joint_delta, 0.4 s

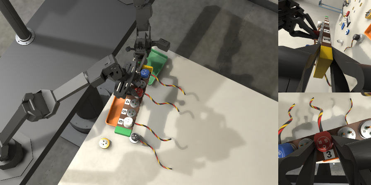R joints 59 41 35 160 -90 41, 419 -11 1035, 41 1 -91, 24 -97 10, 27. L joints 45 16 132 161 64 -80, 369 79 994, 47 -88 9, 3 -8 -100, 18. Camera 834 -439 2690, -23 24 -94, 84 54 -7

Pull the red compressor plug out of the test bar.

R500501500499500499490 L497475501486448506490
